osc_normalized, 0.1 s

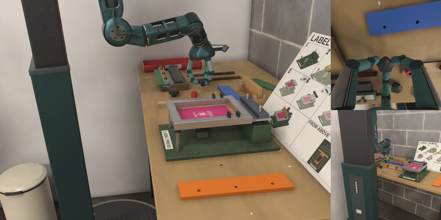R 436 25 51, 7 1 -100, -77 -64 -6, 34, tips 0 -26 152, 21 12 152, -22 13 152. Base. Camera -85 -1005 412, 30 87 -39, 94 -34 -4

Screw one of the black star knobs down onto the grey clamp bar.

[-0.012, -0.090, 0.078, -0.007, -0.105, -0.040, 0.74, 0.000, 0.000, 0.000, 0.000, 0.000, 0.000, 0.000, 0.000, 0.000, 0.000, 0.000, 0.000]
